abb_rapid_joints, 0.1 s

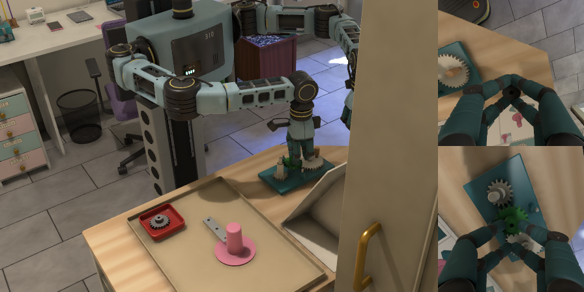R joints 89 4 -92 68 -91 88 97, 507 32 66, 0 0 -100, -84 54 0, 14, tips 19 -14 130, 19 16 131, -19 6 128, -19 -5 128. L joints 93 35 -93 73 -87 90 100, 572 204 102, 0 0 -100, 47 88 0, 0, tips 19 3 130, 19 -4 129, -19 -7 131, -19 6 131. Torso joints 661. Base. Camera 1233 -799 862, -66 50 -56, 64 77 -7
T_ROB_R: MoveAbsJ [88.6,4.5,-91.8,68.4,-90.8,87.7,96.7], vmax, fine, tool0;
T_ROB_R: g_MoveTo 14.2;
T_ROB_R: Set_thumb [19.1,-14.0,130.5];
T_ROB_R: Set_index [18.6,16.4,131.1];
T_ROB_R: Set_middle [-18.6,6.3,127.7];
T_ROB_R: Set_ring [-18.6,-4.6,127.6];
T_ROB_L: MoveAbsJ [93.5,34.5,-92.8,72.7,-87.3,90.0,99.8], vmax, fine, tool0;
T_ROB_L: g_MoveTo 0.0;
T_ROB_L: Set_thumb [19.1,3.3,129.6];
T_ROB_L: Set_index [18.6,-4.3,129.5];
T_ROB_L: Set_middle [-18.6,-6.5,130.6];
T_ROB_L: Set_ring [-18.6,5.8,130.5];
Set_torso [661.0];
Set_base [0.0,0.0,0.0];

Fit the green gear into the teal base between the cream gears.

T_ROB_R: MoveAbsJ [87.9,4.5,-92.3,68.4,-91.3,86.9,96.7], vmax, fine, tool0;
T_ROB_R: g_MoveTo 0.3;
T_ROB_R: Set_thumb [19.0,1.7,123.7];
T_ROB_R: Set_index [18.6,-9.6,118.2];
T_ROB_R: Set_middle [-18.6,-7.5,119.9];
T_ROB_R: Set_ring [-18.6,9.3,119.7];
T_ROB_L: Set_thumb [18.1,0.7,128.4];
T_ROB_L: Set_index [18.6,0.8,127.2];
T_ROB_L: Set_middle [-18.6,1.2,127.2];
T_ROB_L: Set_ring [-18.6,-1.9,127.0];
Set_base [0.1,0.0,0.0];
